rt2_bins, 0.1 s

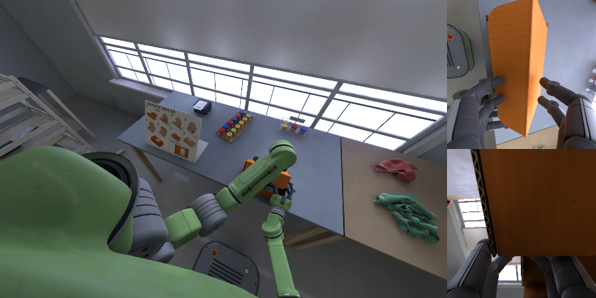R 541 -122 887, 100 -5 -2, 5 100 3, 0, tips 19 -6 146, 18 7 146, -18 7 146, -18 -6 145. L 523 -27 962, 30 0 -95, 95 -1 30, 61, tips 18 37 146, 18 -40 146, -18 -40 147, -18 38 146. Base. Camera 101 30 1602, 56 26 -79, 41 -91 0

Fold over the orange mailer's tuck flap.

0 128 128 128 128 128 128 254 128 128 128 128 128 128 128 128 128 128 128 128 129 127 127 128 128 128 129 128 128 128 128 128 128 128 128 128 128 128 128 128 128 128
